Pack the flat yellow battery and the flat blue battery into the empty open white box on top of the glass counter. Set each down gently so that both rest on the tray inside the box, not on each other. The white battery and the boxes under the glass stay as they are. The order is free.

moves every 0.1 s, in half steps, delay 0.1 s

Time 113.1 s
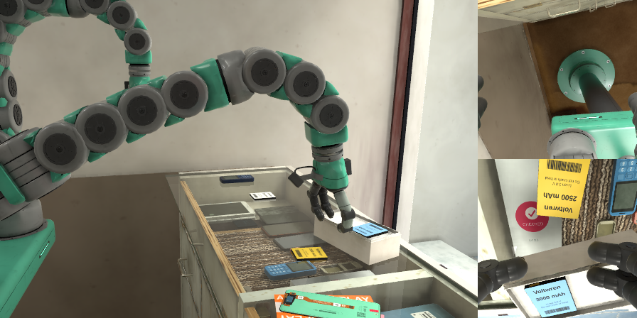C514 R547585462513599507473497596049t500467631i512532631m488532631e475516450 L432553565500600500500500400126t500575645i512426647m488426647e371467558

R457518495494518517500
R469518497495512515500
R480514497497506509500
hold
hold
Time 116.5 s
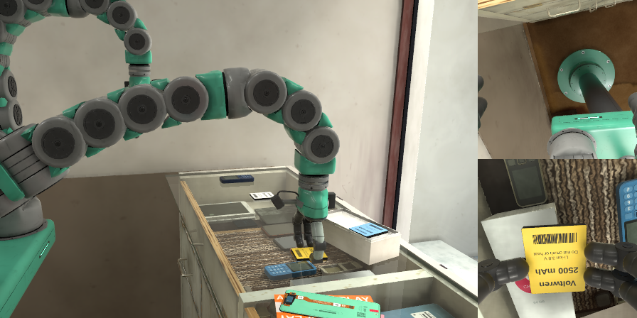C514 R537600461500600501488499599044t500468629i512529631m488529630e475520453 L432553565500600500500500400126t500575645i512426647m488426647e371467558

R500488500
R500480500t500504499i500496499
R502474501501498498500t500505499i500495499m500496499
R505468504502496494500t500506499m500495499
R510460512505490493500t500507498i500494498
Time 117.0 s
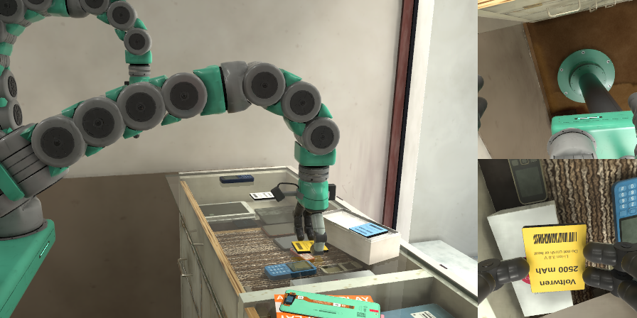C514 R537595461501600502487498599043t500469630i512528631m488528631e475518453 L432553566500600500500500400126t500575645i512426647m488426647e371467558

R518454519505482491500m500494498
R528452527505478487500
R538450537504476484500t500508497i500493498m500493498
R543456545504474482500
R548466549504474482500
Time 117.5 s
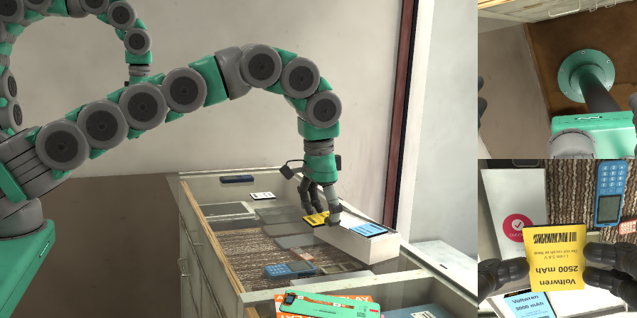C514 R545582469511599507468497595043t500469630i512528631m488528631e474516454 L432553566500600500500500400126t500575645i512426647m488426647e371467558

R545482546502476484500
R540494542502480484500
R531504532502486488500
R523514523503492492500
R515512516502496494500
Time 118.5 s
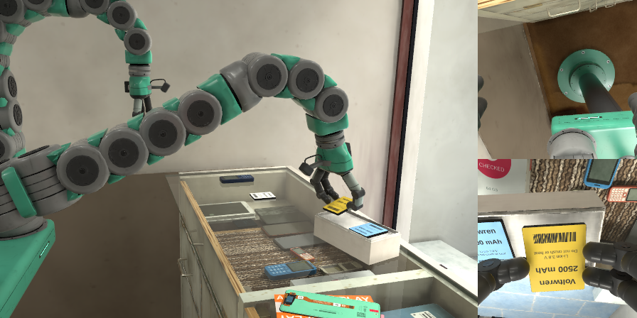C514 R557580481524596513450501587043t500469630i512528631m488528631e480527458 L432553565500600500500500400126t500575645i512426647m488426647e371467558

hold
hold
R502498501
hold
R500500500
hold
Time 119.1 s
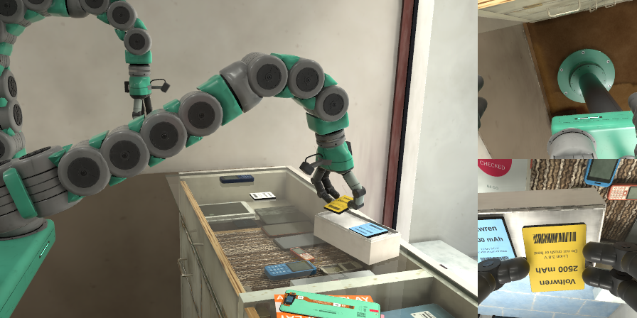C514 R557580481524596513450501587043t500469630i512528631m488528631e481527459 L432553565500600500500500400126t500575645i512426647m488426647e371467558

R500502500
R503512503
R504522506499502502500
R505524504
R502524501499500502500
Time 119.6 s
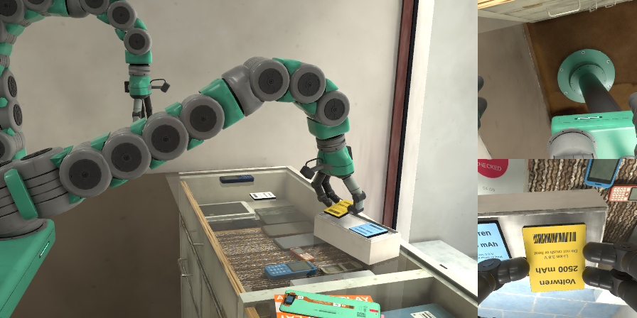C514 R558583482523596512451501587043t500469630i512528631m488528631e481529459 L432553566500600500500500400126t500575645i512426647m488426647e371467558

R500518500499500502500
R500508500
R500506500e501500504
R500506500e502502505
R500506500e501502503
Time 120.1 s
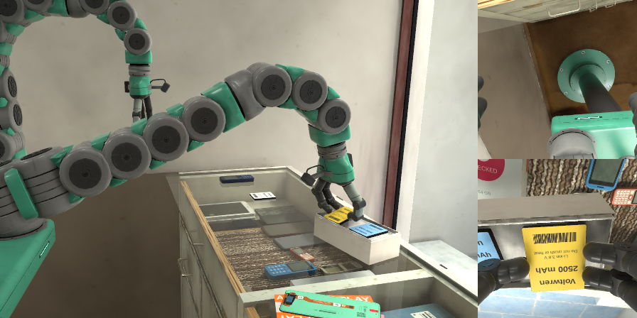C514 R558587482522597512451501587043t500468630i512528631m488528631e482530460 L432553566500600500500500400126t500575645i512426647m488426647e371467558

R500506500500500500500e499500502
R500506500
R500506500500500500500
hold
hold
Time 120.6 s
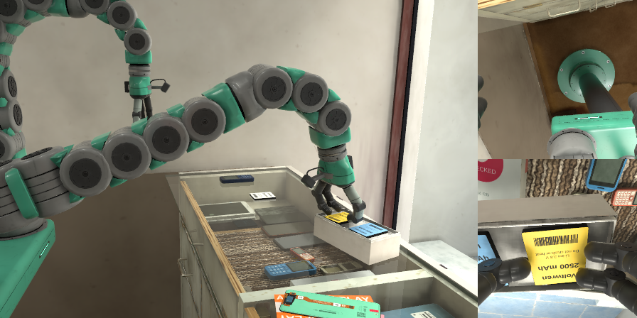C514 R558588482522597512451500587039t500470630i512529631m488522629e482530460 L432553565500600500500500400126t500575645i512426647m488426647e371467558

hold
Rt500503499i500496499
Rt500499500i500499500
Ri500501500m500501500
Rt500498500i500502500m500502500
R500502500t500497500i500503500m500503500
Rt500496500i500504501m500504500
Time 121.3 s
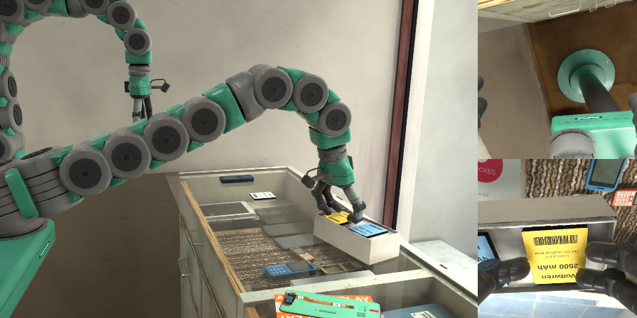C514 R558588482522597512451500587041t500468630i512530631m488523629e482530460 L432553565500600500500500400126t500575645i512426647m488426647e371467558

Ri500504503m500504500
Rt500499500m500504500
R499496502501500498500i500503502
R499490502502500494500
R496478499500500494500i500503501
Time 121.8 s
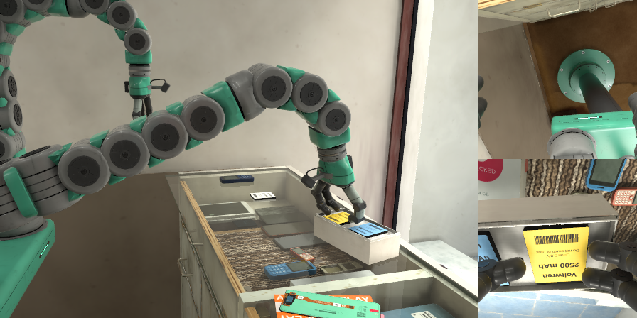C514 R558588482523597512451500587048t500466630i512533633m488528630e481529460 L432553565500600500500500400126t500575645i512426647m488426647e371467558

R491462495m500502500
R482456491i500499498m500504501
R471446485497500503500t500501500i500497497
R457440478495500507500m500503501
R443440471493500512500
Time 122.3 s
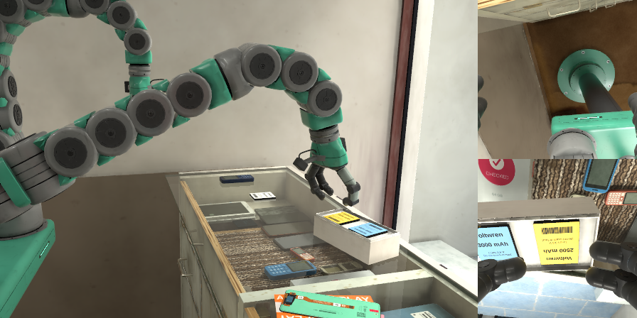C514 R552576479524597511451502587049t500466630i512533632m488531630e476519459 L432553566500600500500500400126t500575645i512426647m488426647e371467558

R432442465492500516500m500501501
R425444460493500519500
R427450461493500519500
R434464465493500519500
R446470472495500515500
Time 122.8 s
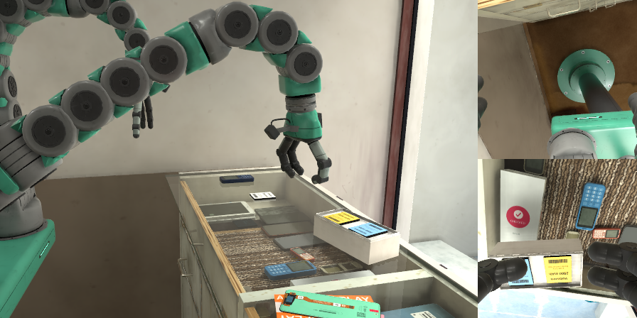C514 R533562469510599505451501587049t500467630i512532631m488533631e466503455 L432553566500600500500500400126t500575645i512426647m488426647e371467558

R461478479496500511500e490484503
R479488488497500508500e496494511
R491498495
L500500500
R502502501497500501500
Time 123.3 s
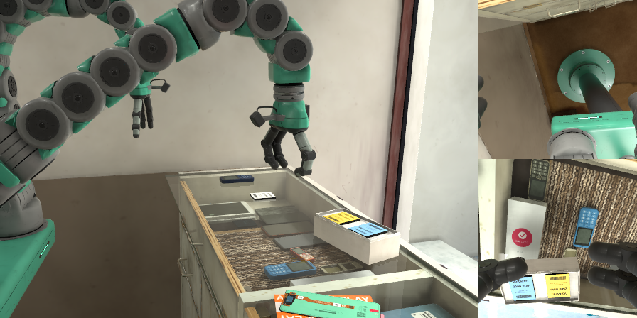C514 R525558465504600503452499587049t500467630i512532631m488533631e461498455 L432553565500600500500500400126t500575645i512426647m488426647e371467558

R502500501
hold
hold
hold
R498504499
hold
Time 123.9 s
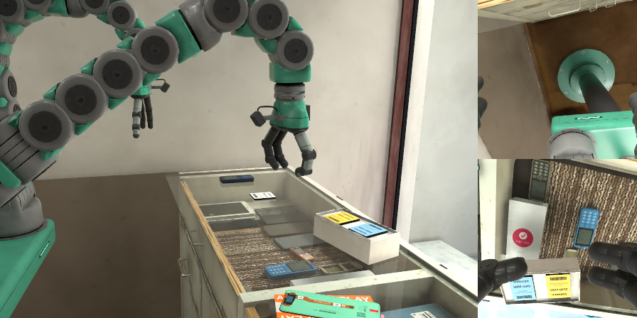C514 R525558465504600502451500587049t500467630i512532631m488533631e462499456 L431553566500600500500500400126t500575645i512426647m488426647e371467558

hold
hold
hold
hold
hold
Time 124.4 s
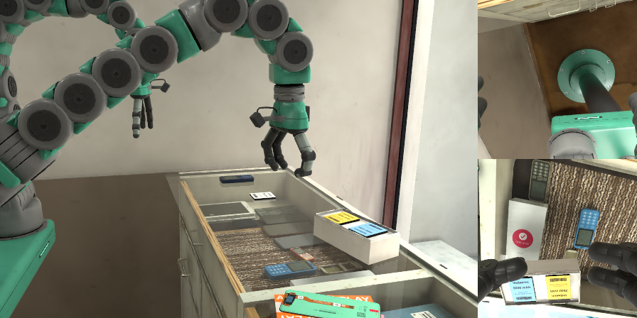C514 R525558465504600502451500587049t500467630i512532631m488533631e462498455 L432553566500600500500500400126t500575645i512426647m488426647e371467558

hold
hold
hold
hold
hold
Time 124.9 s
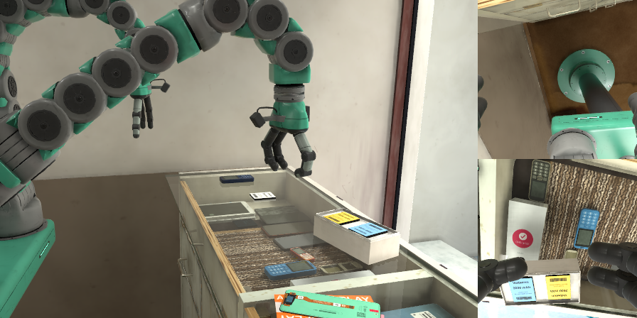C514 R525558465504600502451500587049t500467630i512532631m488533631e462498455 L432553566500600500500500400126t500575645i512426647m488426647e371467558

done
